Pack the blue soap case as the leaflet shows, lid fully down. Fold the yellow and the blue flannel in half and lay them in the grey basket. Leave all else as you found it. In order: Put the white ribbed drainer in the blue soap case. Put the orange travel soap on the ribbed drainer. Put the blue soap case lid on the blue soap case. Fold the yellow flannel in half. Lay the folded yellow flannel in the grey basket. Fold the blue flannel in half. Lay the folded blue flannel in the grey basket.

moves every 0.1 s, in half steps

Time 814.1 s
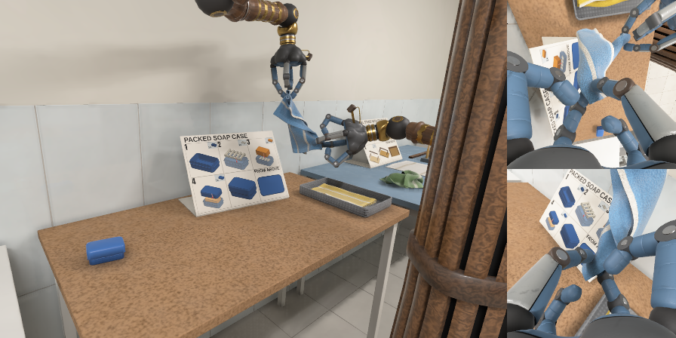C516 R562554537408530526537541584002t500491678i534500632m500512679r466500632e691534437 L533512557508599492597490479004t500512680i534500632m500488679r466500632e474446475

R511472473500496473500 L464522493510532498500
R511472473500496473500 L467524491509532496500
R510470471500496473500 L470528486509530496500
R510470469500496473500 L472532484511530496500e493514457
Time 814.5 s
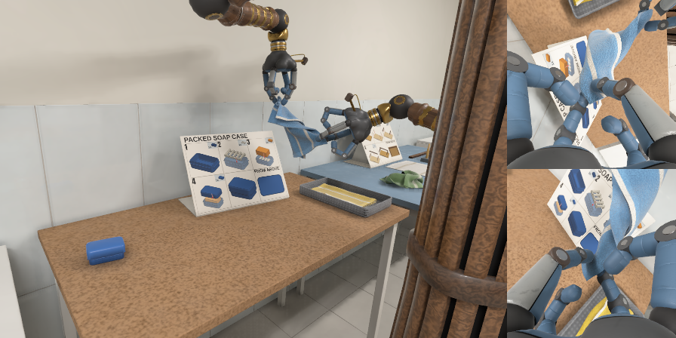C516 R564548532416548524542532585002t500491678i534500632m500512679r466500632e691534437 L526519556510599496589490456004t500512680i534500632m499488679r466500632e472450466

R508470470500496473500 L476534483511532496500
R508470472500496473500 L479538480509532496500
R508470472500496473500 L485540477509532496500
R508472470500496473500 L488542474509530496500
